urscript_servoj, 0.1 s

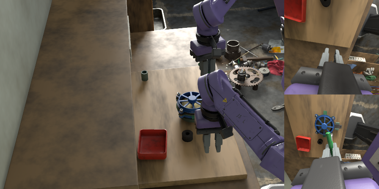R joints 161 9 46 99 6 -89 145, 407 -29 216, -1 0 -100, -94 -34 1, 11. L joints 112 59 87 120 -31 -121 16, 415 201 131, 0 0 -100, -100 -6 0, 21. Torso joints 606. Base. Camera 538 1027 982, 6 -78 -62, -100 -1 -7
servoj([2.8042, 0.1635, 0.8065, 1.7362, 0.0960, -1.5471, 2.5344]) # right
rq_move(225) # right
servoj([1.9506, 1.0226, 1.5167, 2.0863, -0.5429, -2.1127, 0.2877]) # left
rq_move(198) # left
set_torso([0.606])
set_base([0.000, 0.000, 0.0000])

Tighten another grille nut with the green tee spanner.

servoj([2.8075, 0.1632, 0.8054, 1.7394, 0.0883, -1.5391, 2.5331]) # right
rq_move(189) # right
